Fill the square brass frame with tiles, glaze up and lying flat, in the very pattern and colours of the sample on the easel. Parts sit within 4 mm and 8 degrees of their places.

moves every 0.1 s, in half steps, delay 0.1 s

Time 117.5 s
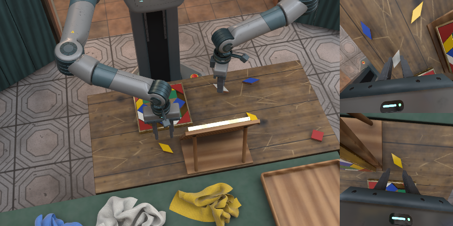C554 R479857481500600501401500487045e401777516 L533852537500600500476501403028e610770575

R502508473497464500500 L357506498499538502500e395508405
R502510473500464500500 L362510498499538502500
R504512474500466500500 L371514497500536500500
R504510477500470500500 L391518499500530500500
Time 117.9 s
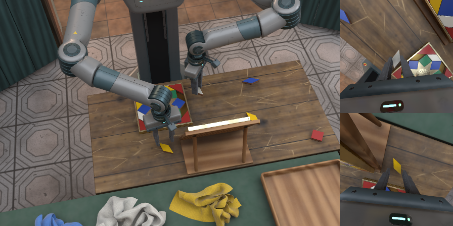C554 R479859476500600500406500466045e404778516 L509854536500600500455500411028e592770558

R504508483498476499500 L416522499500522500500
R503506490498484499500 L446520501499514502500
L473512501
hold
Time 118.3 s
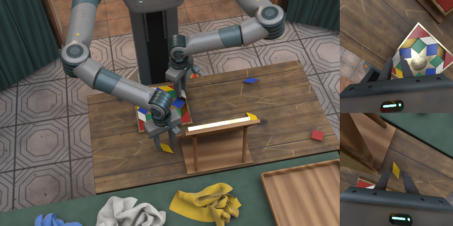C554 R480860473501600500411501454045e407779516 L495858536501600500444501417028e577774549

R500496503499500502500
R499496502
hold
hold
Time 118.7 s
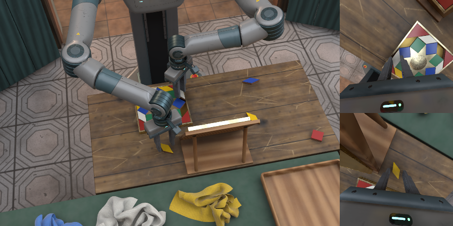C554 R480860473500600500412500453045e407779516 L495858536500600500444500417028e577774549

hold
R500498503 L500498503
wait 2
R500508503 L500508503
R500516503500498500500 L500516503
R500520503 L500520503
R500516500 L499516502
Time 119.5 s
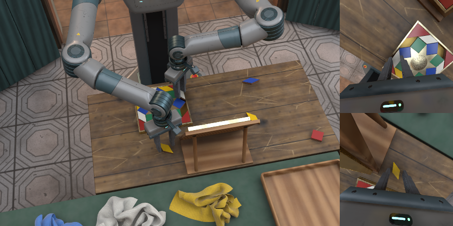C554 R480862473500600500412500453045e407780516 L495859536500600500444500417028e577775549

R499510502
R499504502
hold
L500498503
